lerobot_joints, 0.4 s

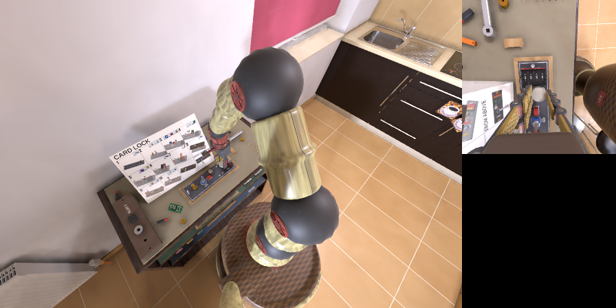R joints 3 3 36 112 -1 29 75, 453 -23 107, 0 -1 -100, -98 -22 0, 30. Torso joints 253. Base. Camera 37 157 901, 47 -26 -84, -49 -87 0
{"j1.pos": 2.9, "j2.pos": 2.7, "j3.pos": 35.7, "j4.pos": 112.4, "j5.pos": -0.9, "j6.pos": 29.1, "j7.pos": 75.2, "grip.pos": 23, "t1.pos": 253.3, "forward.pos": 0.0, "left.pos": 0.0, "turn_left.pos": 0.0}

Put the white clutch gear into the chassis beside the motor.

{"j1.pos": -7.2, "j2.pos": 6.0, "j3.pos": 36.0, "j4.pos": 109.2, "j5.pos": 0.5, "j6.pos": 28.5, "j7.pos": 84.0, "grip.pos": 16, "t1.pos": 253.3, "forward.pos": -0.1, "left.pos": 0.1, "turn_left.pos": 0.0}
